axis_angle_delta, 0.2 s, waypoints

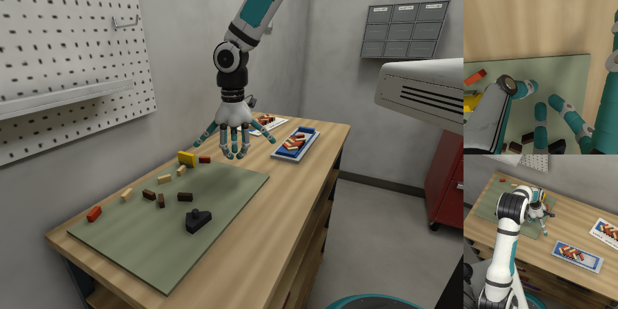R 357 460 900, 0 -1 -100, -98 18 -1, 22, tips 0 -20 147, 112 -36 129, 11 15 147, -11 15 147, -111 -36 131. Base. Camera -266 585 1207, 88 -16 -45, -20 -98 -3

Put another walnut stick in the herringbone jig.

position: -3.0 5.3 0.0; rotation: 0.19 0.03 -0.98 2.6; gripper: 2.3; thumb: 0.0 0.0 0.0; index: 0.0 0.0 0.0; middle: 0.0 0.0 0.0; ring: 0.0 0.0 0.0; little: -0.2 -0.1 -0.1
base: 0.0 0.0 0.0
